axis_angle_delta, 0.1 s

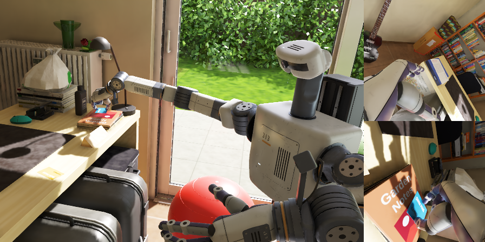R 413 -920 85, -24 -52 -82, 92 -40 -2, 21, tips 15 22 124, 15 72 125, 6 45 66, -10 42 58, -22 41 53. L 578 261 307, 25 -95 -18, -93 -29 25, 96, tips 15 12 123, 21 -106 124, 4 -106 125, -13 -107 122, -28 -104 102. Base. Camera 836 668 643, -46 -82 -35, -88 47 7

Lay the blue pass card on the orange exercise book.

right position: -0.9 -1.5 -1.9; rotation: -0.98 -0.03 -0.18 0.2; gripper: 0.6; thumb: 0.0 1.0 -0.2; index: 0.1 -1.0 -0.2; middle: 0.0 0.0 -0.2; ring: 0.0 0.1 -0.2; little: 0.0 0.1 -0.1
left position: 0.0 0.0 0.0
base: 0.0 0.0 0.0
